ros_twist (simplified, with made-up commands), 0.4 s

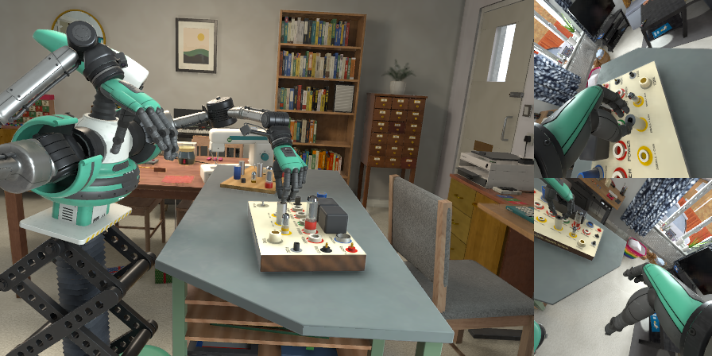R 342 -328 289, 1 0 -100, 100 0 1, 96, tips 15 -12 123, 21 106 124, 4 106 125, -13 107 122, -28 104 102. L 590 -9 128, -1 -1 -100, -57 82 0, 17, tips 15 -30 124, 24 -63 125, 6 -62 125, -10 -40 66, -21 -39 60. Base. Camera 684 -1038 433, -13 96 -24, 99 15 5

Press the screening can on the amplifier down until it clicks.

right_twist: {linear: {x: 0.000, y: 0.000, z: 0.000}, angular: {x: 0.00, y: 0.00, z: 0.00}}
right_gripper: {position: 0.096}
right_thumb: {thumb_x: 0.000, thumb_y: 0.000, thumb_z: 0.000}
right_index: {index_x: 0.000, index_y: 0.000, index_z: 0.000}
right_middle: {middle_x: 0.000, middle_y: 0.000, middle_z: 0.000}
right_ring: {ring_x: 0.000, ring_y: 0.000, ring_z: 0.000}
right_little: {little_x: 0.000, little_y: 0.000, little_z: 0.000}
left_twist: {linear: {x: 0.000, y: 0.000, z: 0.000}, angular: {x: 0.00, y: 0.00, z: 0.00}}
left_gripper: {position: 0.005}
left_thumb: {thumb_x: 0.000, thumb_y: -0.006, thumb_z: 0.000}
left_index: {index_x: 0.000, index_y: 0.016, index_z: 0.000}
left_middle: {middle_x: 0.000, middle_y: 0.015, middle_z: 0.000}
left_ring: {ring_x: 0.000, ring_y: 0.000, ring_z: 0.000}
left_little: {little_x: 0.000, little_y: 0.000, little_z: 0.000}
cmd_vel: {linear: {x: 0.000, y: 0.000}, angular: {z: 0.000}}
